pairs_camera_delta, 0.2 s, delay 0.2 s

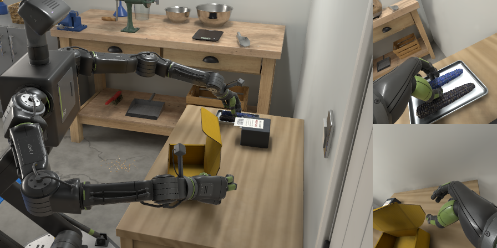R 90 156 1234, 21 -3 98, 97 14 -20, 40, tips 15 19 124, 24 74 125, 6 74 125, -9 40 66, -22 39 59. L 223 -45 1916, 30 89 35, -31 44 -84, 27, tips 15 -25 125, 24 -68 126, 6 -66 124, -10 -40 66, -21 -39 59. Base. Camera 871, 3 -88 -47

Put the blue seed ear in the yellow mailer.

R: position x=+1 y=+0 z=+0 rotation rx=-0.1 ry=+0.0 rz=+0.0 thumb thumb_x=+0 thumb_y=+0 thumb_z=+0 index index_x=+0 index_y=-1 index_z=+0 middle middle_x=+0 middle_y=-1 middle_z=+0 ring ring_x=+0 ring_y=+0 ring_z=+1 little little_x=+0 little_y=+0 little_z=+0 | L: position x=+0 y=+3 z=+2 rotation rx=-0.2 ry=-0.1 rz=+0.1 grip=-20 thumb thumb_x=+0 thumb_y=-6 thumb_z=+0 index index_x=+0 index_y=+6 index_z=+0 middle middle_x=+0 middle_y=+3 middle_z=+1 little little_x=+0 little_y=+0 little_z=+0 | base forward=+0 left=+0 turn_left=+0.0
